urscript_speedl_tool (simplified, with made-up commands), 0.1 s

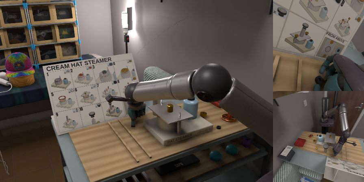R -27 582 975, 0 100 4, 2 -4 100, 16, tips 17 25 105, 17 70 107, 7 43 70, -10 41 61, -22 40 55. Base. Camera 586, -1 40 92, 100 2 0

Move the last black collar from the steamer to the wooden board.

speedl(in_tool([0.001, 0.004, -0.100, 0.00, 0.00, 0.00]), a=5)
rq_move(211)
set_thumb([0.000, 0.026, -0.005])
set_index([0.005, -0.021, -0.005])
set_middle([0.000, 0.000, 0.000])
set_ring([0.000, -0.007, 0.014])
set_little([0.007, -0.007, 0.016])
set_base([0.000, 0.000, 0.00])
